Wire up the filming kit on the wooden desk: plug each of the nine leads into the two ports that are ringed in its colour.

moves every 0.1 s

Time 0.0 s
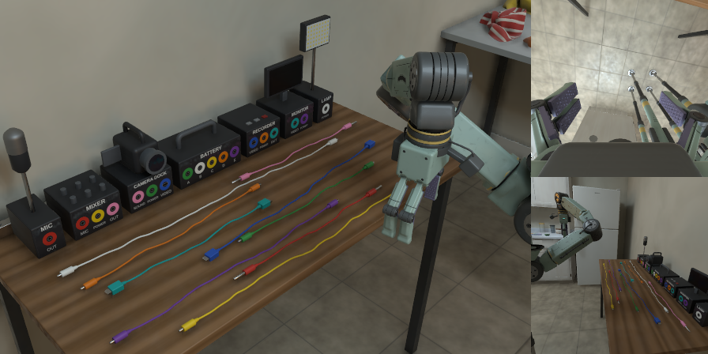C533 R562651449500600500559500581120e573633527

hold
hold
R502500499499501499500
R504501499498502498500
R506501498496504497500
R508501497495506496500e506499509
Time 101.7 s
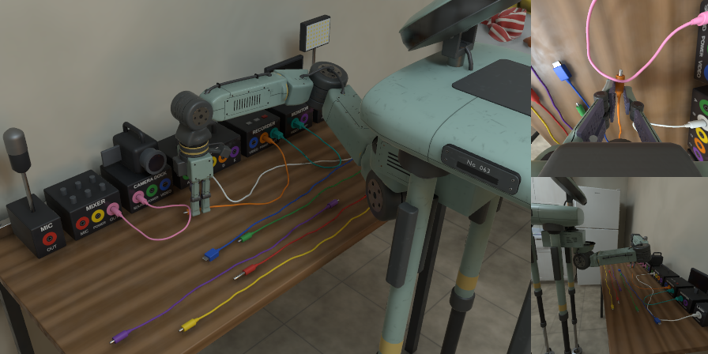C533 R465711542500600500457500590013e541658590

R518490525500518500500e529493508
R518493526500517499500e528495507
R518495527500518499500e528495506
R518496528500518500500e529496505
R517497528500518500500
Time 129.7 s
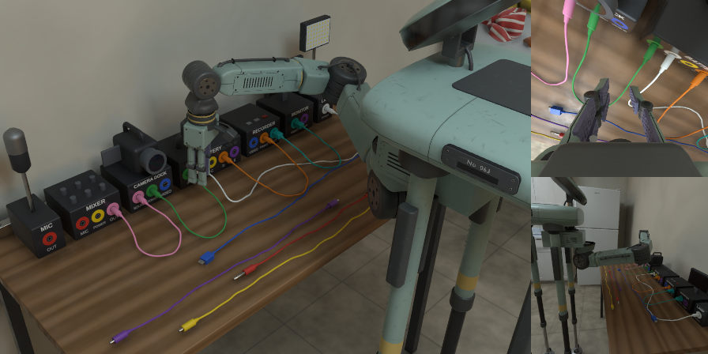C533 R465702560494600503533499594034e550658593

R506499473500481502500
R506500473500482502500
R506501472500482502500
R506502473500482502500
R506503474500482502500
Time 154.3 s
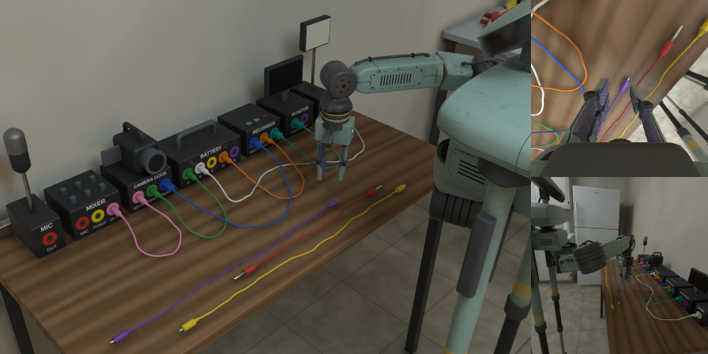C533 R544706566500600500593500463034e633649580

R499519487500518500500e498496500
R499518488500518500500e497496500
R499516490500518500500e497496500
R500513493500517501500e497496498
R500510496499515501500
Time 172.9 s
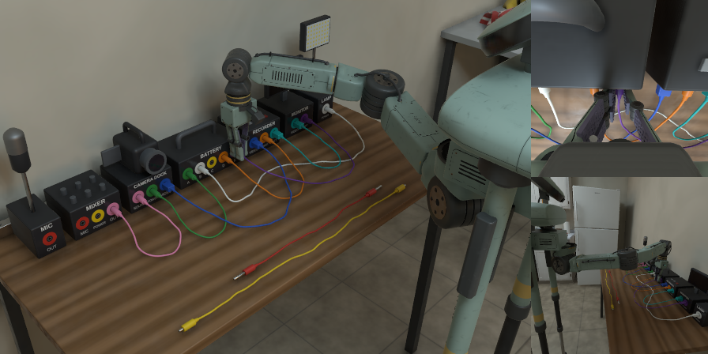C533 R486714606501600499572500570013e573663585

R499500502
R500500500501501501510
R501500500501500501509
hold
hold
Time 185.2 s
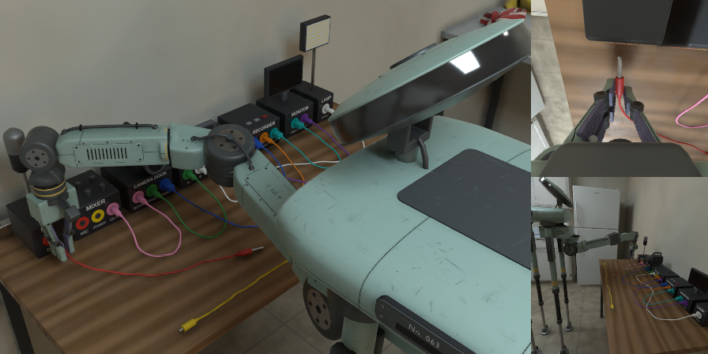C533 R394713505500600499571501571013e485656504

hold
hold
hold
R499500500
R498500501
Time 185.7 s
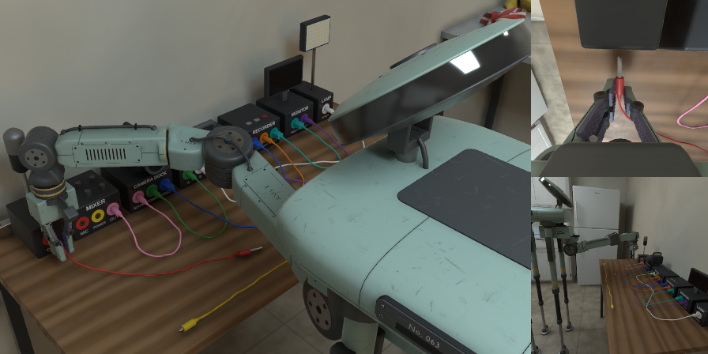C533 R394714506500600499572501569013e484656504

R496500503
R496500504501501500500
R496500504
R496500504
R496500504
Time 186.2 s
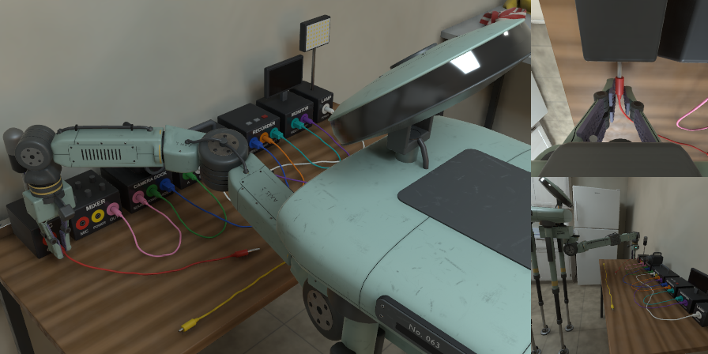C533 R392714508500600500572500569013e482657503

R496500504
R496500505e496498496
R496500505
R496499504
R495500505
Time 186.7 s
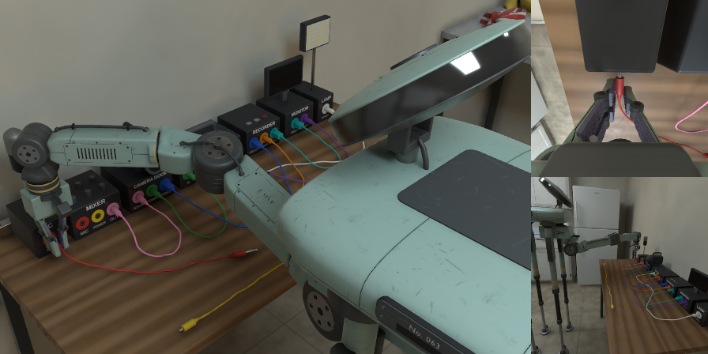C533 R390714510500600500572500569013e480657501

R494500506
R495500506
R495500506
R494500507
R493500508
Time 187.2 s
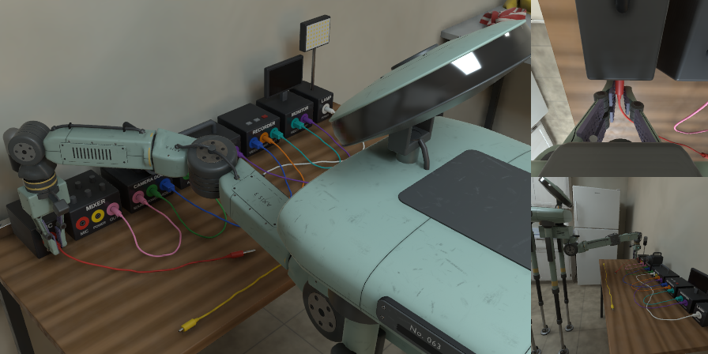C533 R388714511502600499572500569013e477659499

R492500509
R491500511
R491500511
R492500509
R494500507
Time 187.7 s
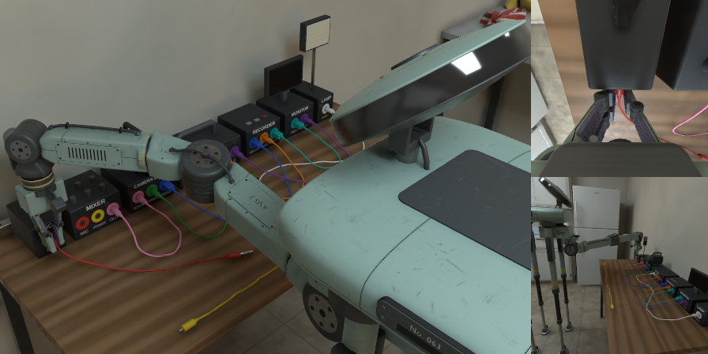C533 R387714513502600499572500569013e474660497

hold
hold
R497500504
R499499501502500502510
R500499500501500502509
hold
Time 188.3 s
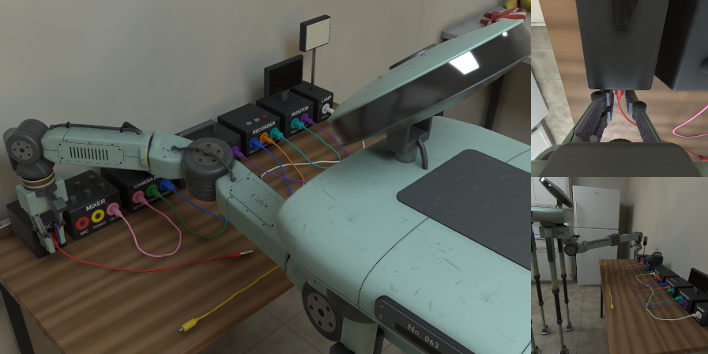C533 R387714513500600500572500569022e475659498

hold
R500498500
R502489498
R505478496500501500500
R515474493500507500500e516480507
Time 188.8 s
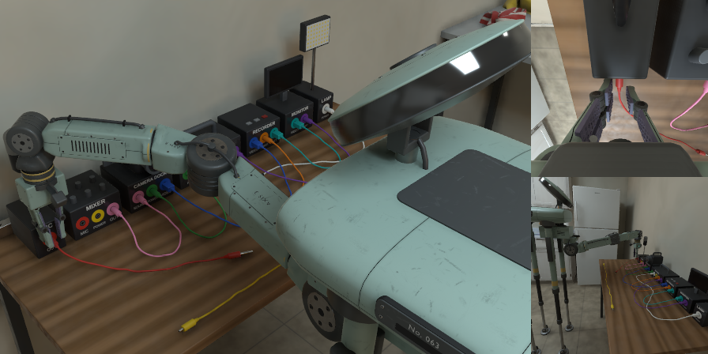C533 R388708512500600500573500568022e477657498

R524475492500513500512
R533480496500516500500
R537484500500517500500
R539489505499517499500
R540491508499517499500e537496519
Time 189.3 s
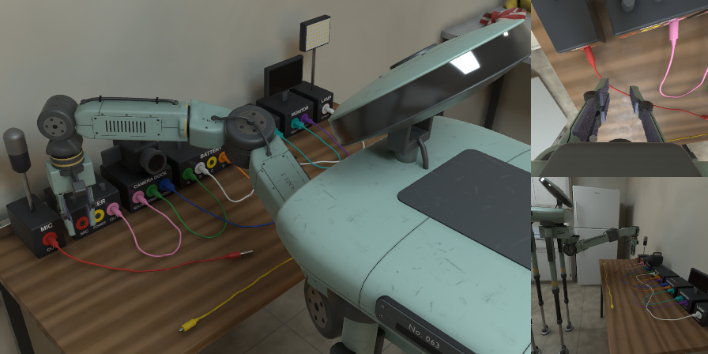C533 R406699511500600501590500544034e494647507

R539493510499517499500
R538495511499517500500
R536497511500517500500
R532498510500516499500e529505511
R524499508499514499500
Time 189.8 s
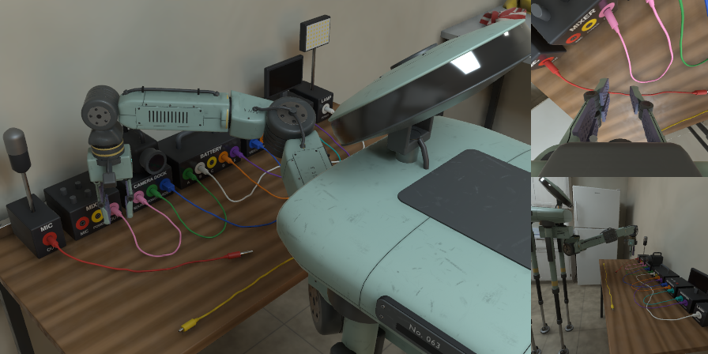C533 R425696516499600501599500515034e514646514

R516500506499512499500
R508500503500507500500
R502500501500503500500
R500500500
hold
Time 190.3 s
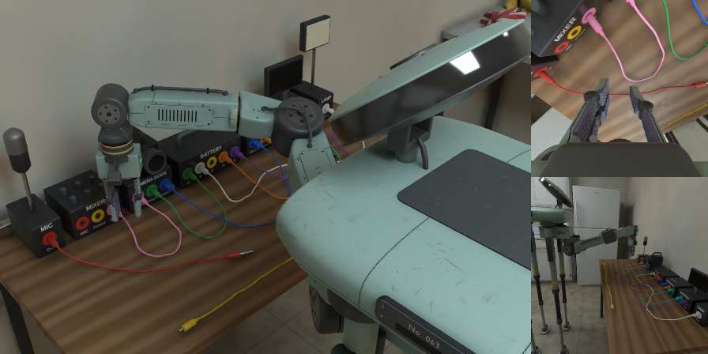C533 R428697517500600500600500506034e518647515

B499500500
B493502500
B483504500
B479505500
B486503500
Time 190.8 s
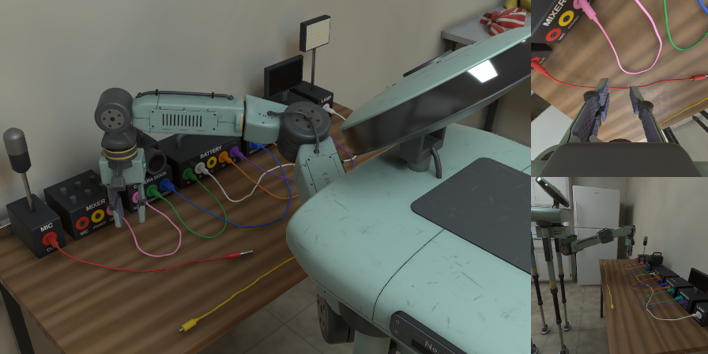C533 R431696511500600500600500506034e520647510

hold
hold
hold
hold
hold
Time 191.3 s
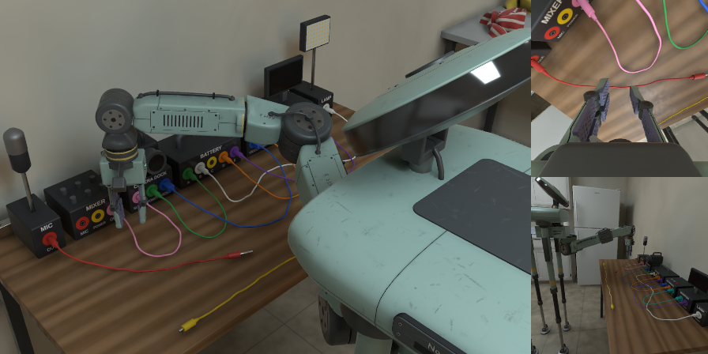C533 R431696511500600500600500506034e521647509

hold
R506501500500507500500
R512502500500514500500
R519503501500518500500
R523504501500519500500e523502504
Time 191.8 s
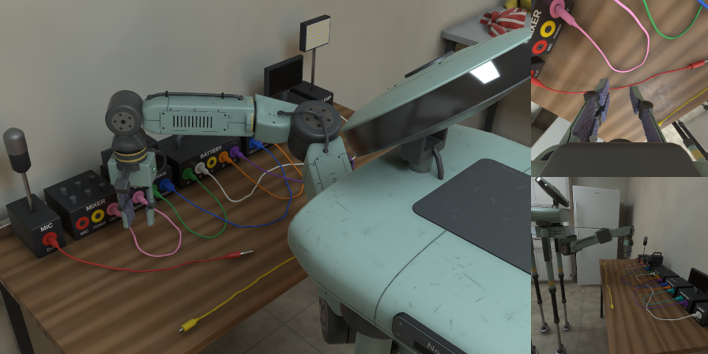C533 R437697511500600500599500486034e526646510

R528505501500519500500e528507506
R531506501499519500500e530506505
R532507501499519500500e532502502
R533508501500520500500
R533508501500520499500
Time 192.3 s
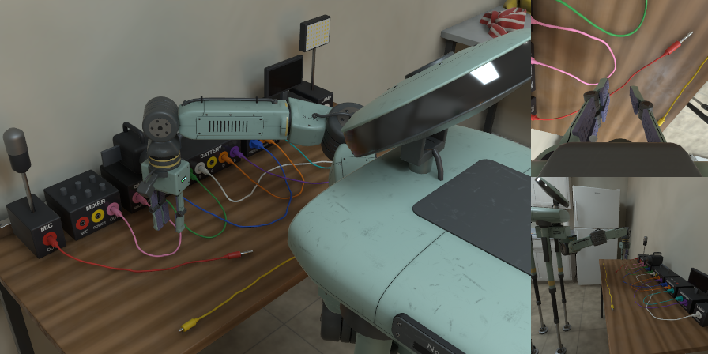C533 R453701512499600501588501452034e542648511

R532508501499519499500
R532510501499519500500
R531511501500519500500e531507498
R531512501500519499500e530513499
R530513501499520499500e529511497
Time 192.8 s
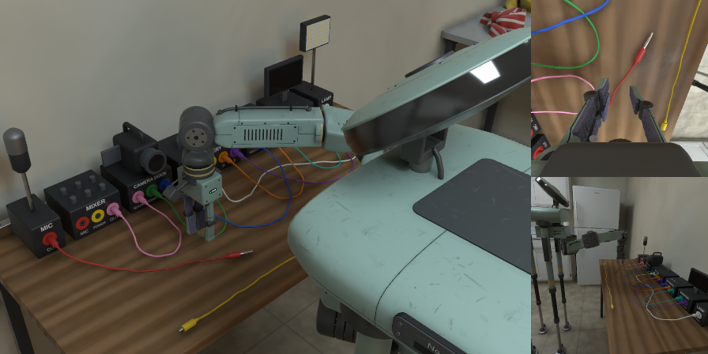C533 R470707512500600500566500425034e559650510

R529515501499520500500e528507494
R528517501500519500500
R521518501500519499500
R515517500500519499500
R508514500500516500500
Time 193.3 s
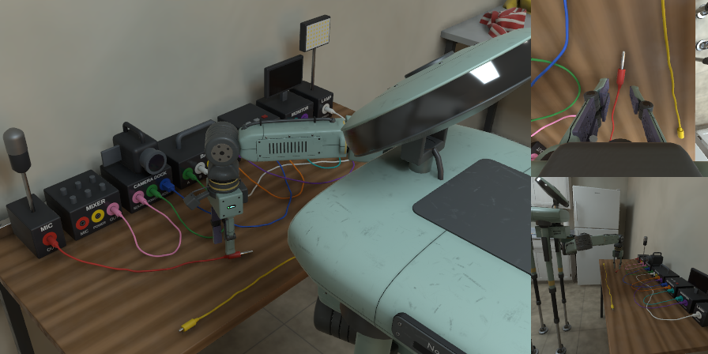C533 R481716512500600500536500407034e571653506

R503510500500512500500
R501506500500507500500
R500502500
hold
R500499500500500500500
R500501500500500500489
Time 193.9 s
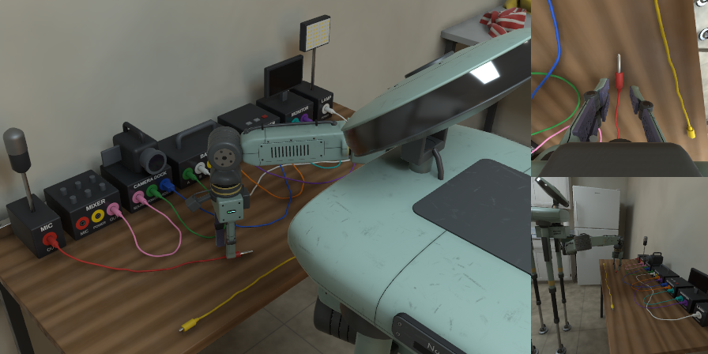C533 R482718512500600500527500404034e572653506

R500504501
R501508501
R501512501
R501513500
R500509500e499499500
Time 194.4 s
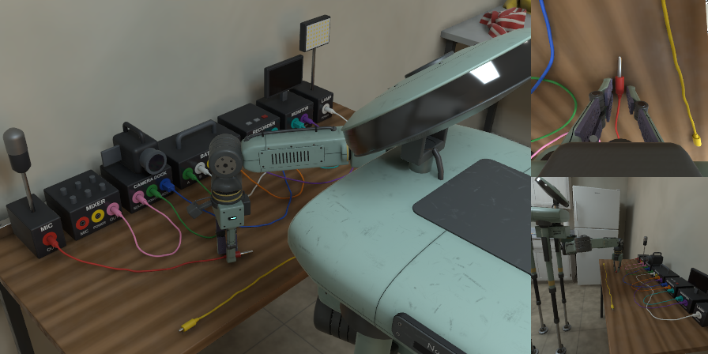C533 R482723512500600500527500404023e573656507

Re499498500
hold
hold
hold
R500500500500500500477
hold
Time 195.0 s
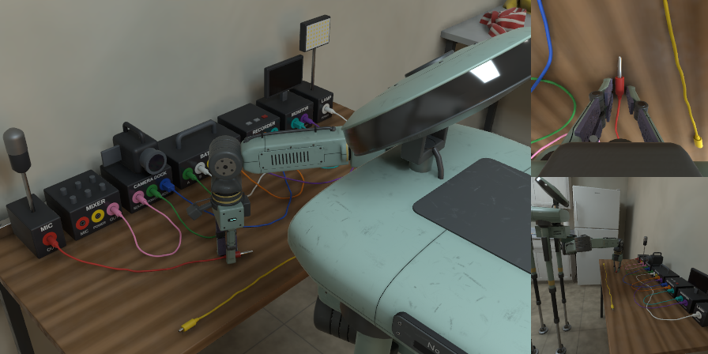C533 R482723512500600500527500404021e572655507

hold
hold
hold
hold
hold
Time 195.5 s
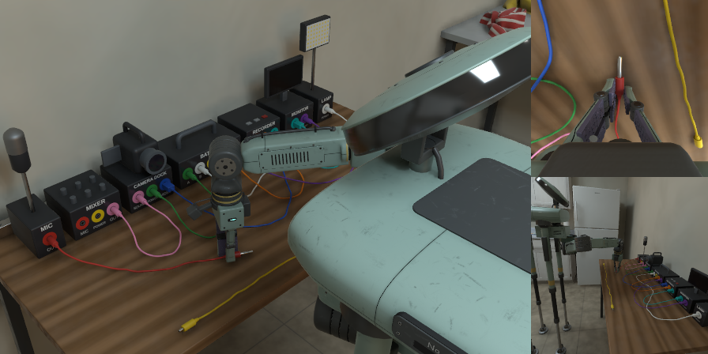C533 R482723512500600500527500404013e572655507

hold
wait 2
R500494500
R500488500500499500500
R498485500500494500500
R495484499500487500500
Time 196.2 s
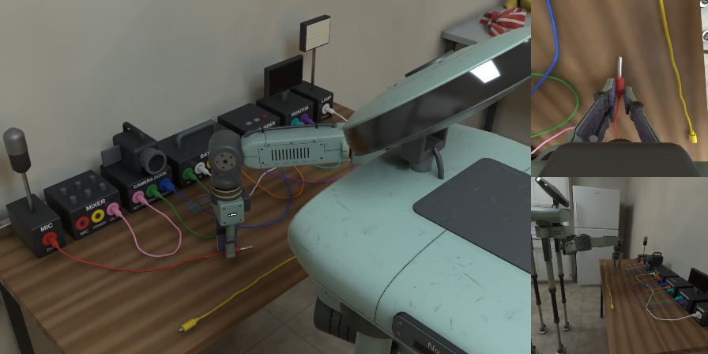C533 R482720512500600500529500404013e572654506

R489482498499483499500
R483481498500481500500
R478484497500480500500
R475487496500480500500e475495506
R473491497500481500500e471498507
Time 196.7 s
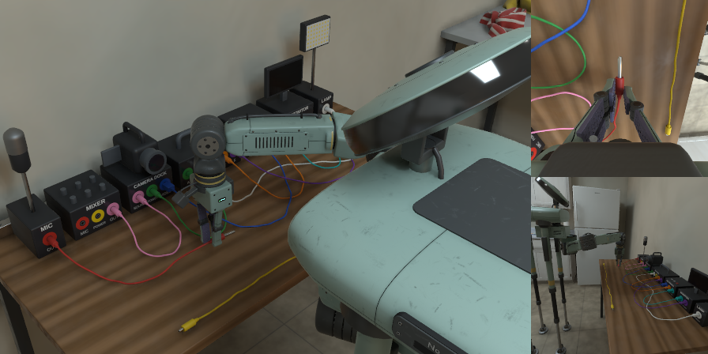C533 R473710511500600500561500421013e563653509

R472492497500481500500e472500507
R473494497500481500500
R472495498500481500500
R471497498500481501500
R471498498500481501500
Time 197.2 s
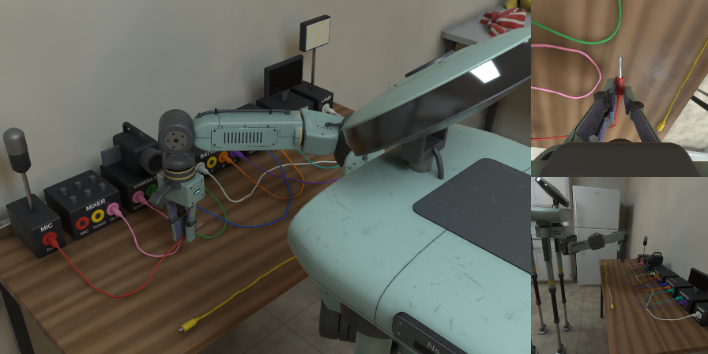C533 R458707510500600499584499447013e548654513

R471498498500481500500
R472499499501481500500
R472500500501480501500e472502500
R471501500500480501500e473502499
R472501500500481500500
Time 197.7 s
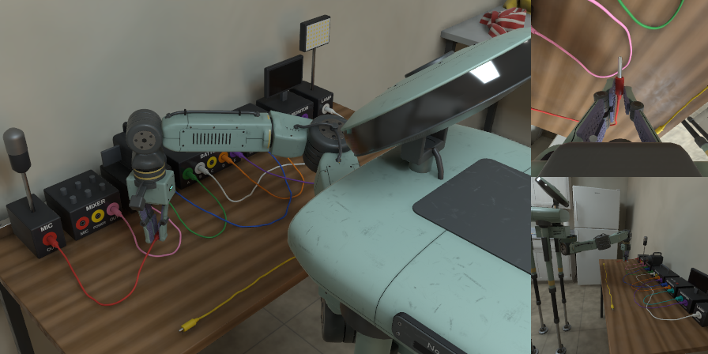C533 R443707510500600499598500480013e532656514

R471502501500481500500
R472503502500481501500
R472503503500481501500
R472504504501481501500
R472505505501481500500
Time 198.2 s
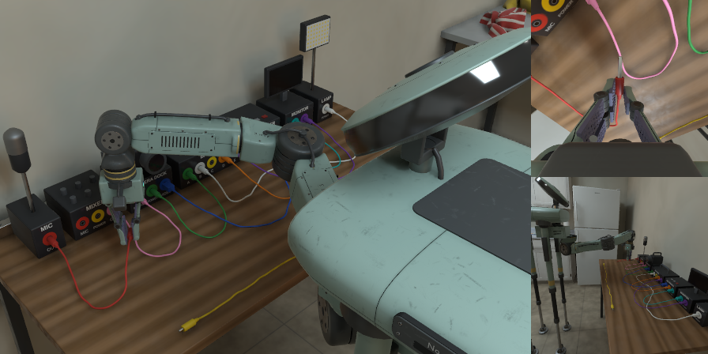C533 R428708511500600499599500515013e517660513

R472506506500481500500e473503492
R473506507500481501500
R474507509501481501500
R476508510501481501500
R480508511500481501500
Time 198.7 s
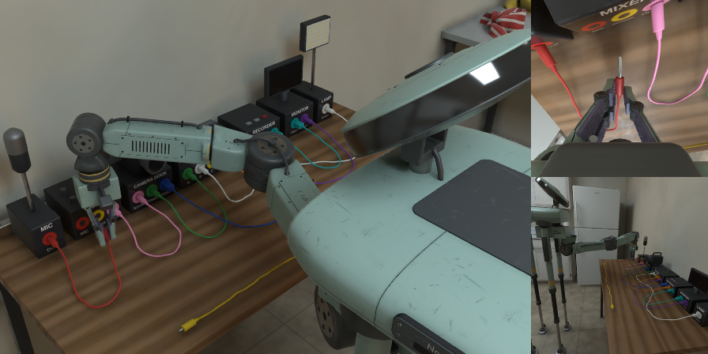C533 R415711515501600499589500545013e503663508

R484507510500481500500
R490505508501484500500
R494503505501487501500
R497502503500493501500
hold
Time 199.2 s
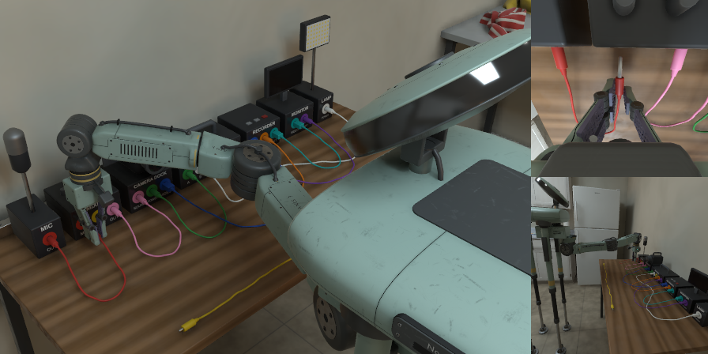C533 R409714519500600500572500569013e497665506

hold
hold
R499499501
R498499503500499500500
R496499504501499500500
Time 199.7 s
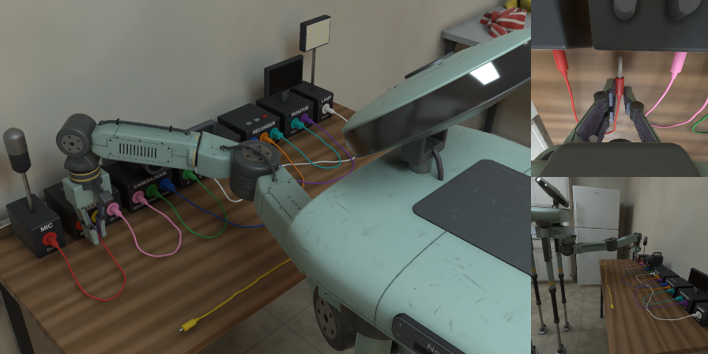C533 R408714520500600500572500569013e497665506

R496500504
R496500503
R496500504e495497497
R496500504e495497497
R496500505e494498497
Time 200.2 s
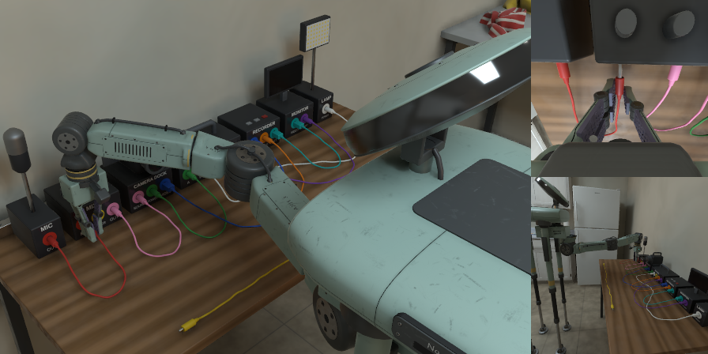C533 R406714522500600500572500569013e494665504

R496500504
R496500504
R496500504
R495500505
R494500506
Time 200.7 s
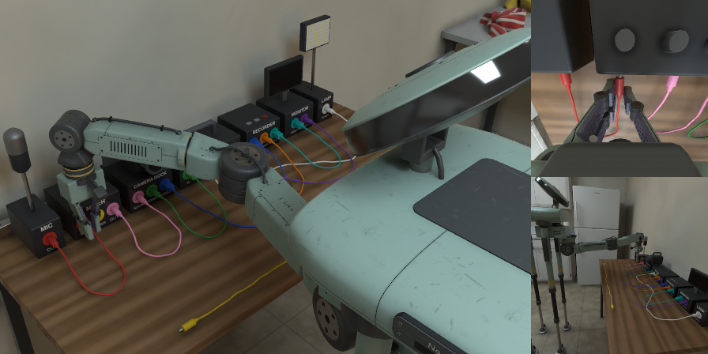C533 R404714524501600500572500569013e491665503

R494500506
R494500506
R494501507
R493501508
R492501508
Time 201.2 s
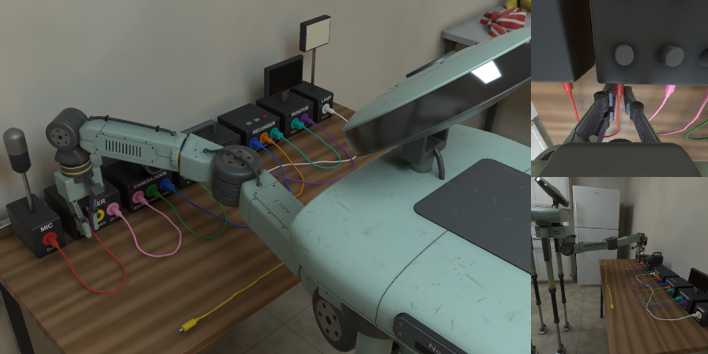C533 R403714526501600499572500570013e487665500

R493501508
R493501507
hold
hold
R497500503
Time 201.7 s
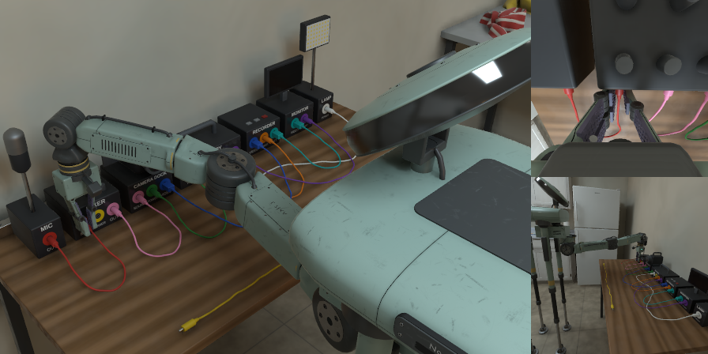C533 R402714527502600499572499570013e485666499

R500500500502500502510
R500500500501500502509
hold
hold
R501498499
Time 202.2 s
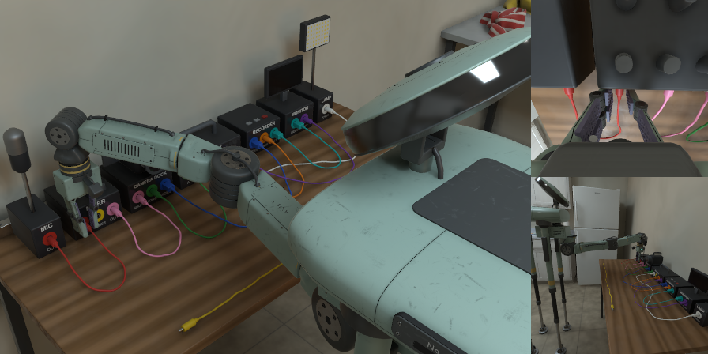C533 R402714527500600500572500570022e487665500

R502488498
R505478495500499500500
R513477487500493500500e515486508
R521482480500487500512e527486514
R527487475500483500500
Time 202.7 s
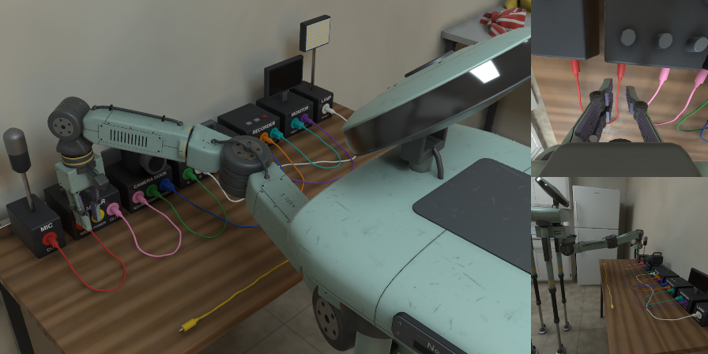C533 R407705522500600500565500576023e494660503

R528491473500482500500
R528495473499482499500
R529497472499482499500
R529498472499482499500e527498510
R530499472499481499500e527499509
